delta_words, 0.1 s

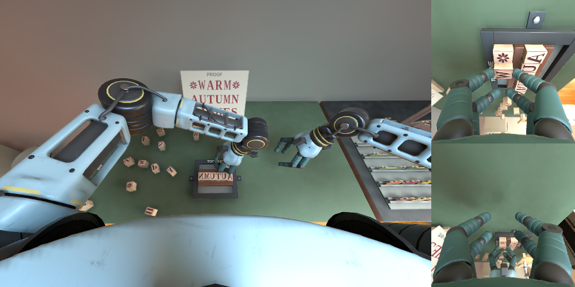R 253 495 223, -39 92 -2, 7 0 -100, 38, tips 19 -27 131, 19 27 131, -19 28 131, -19 -28 131. L 18 525 213, -40 92 0, 1 0 -100, 25, tips 19 21 131, 19 -21 131, -19 -11 128, -19 12 129. Base. Head 0 60. Camera 586, 0 87 50, 100 0 0

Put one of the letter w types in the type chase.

R right 0 open 1t500500500i500500500m500499500r500501500 L right 1 down 8 near 1 close 14t500495499i500509498m500500501r500500500 B500500500 E501500
